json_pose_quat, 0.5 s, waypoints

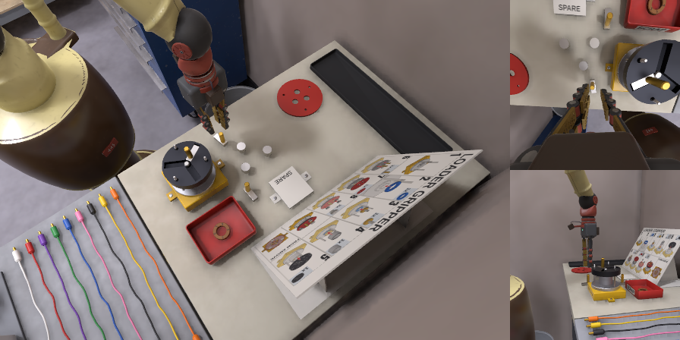R 531 138 111, 1 -1 -100, -36 -93 1, 24. Base. Camera 851 -189 784, -23 35 -91, 89 45 -5
{"arm": {"position": [0.531, 0.138, 0.111], "rotation": [0.004, 0.983, -0.181, 0.003], "gripper": 0.024}, "base": [0.000, 0.000, 0.000]}

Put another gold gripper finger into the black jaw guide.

{"arm": {"position": [0.531, 0.143, 0.090], "rotation": [0.002, 0.992, -0.124, 0.005]}}
